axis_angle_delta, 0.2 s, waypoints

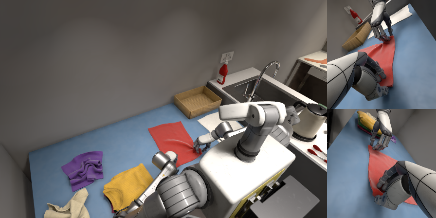R 405 -232 26, 3 6 -100, 47 88 7, 20, tips 16 33 134, 25 68 135, 7 69 135, -12 69 131. L 404 2 26, 3 -6 -100, -47 88 -7, 19, tips 16 -33 134, 25 -68 135, 6 -68 135, -12 -69 132. Base. Camera -120 446 1081, 63 -42 -66, -52 -85 5

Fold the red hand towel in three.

right position: -0.2 -0.3 0.0; gripper: 2.5; thumb: -0.1 -0.4 0.0; index: 0.0 0.4 0.0; middle: 0.0 0.4 0.0; ring: 0.0 0.4 0.0
left position: -0.1 0.2 -0.1; gripper: 2.5; thumb: -0.1 0.4 0.0; index: 0.0 -0.4 0.0; middle: 0.0 -0.4 0.0; ring: 0.0 -0.4 0.0
base: 0.0 0.0 0.0
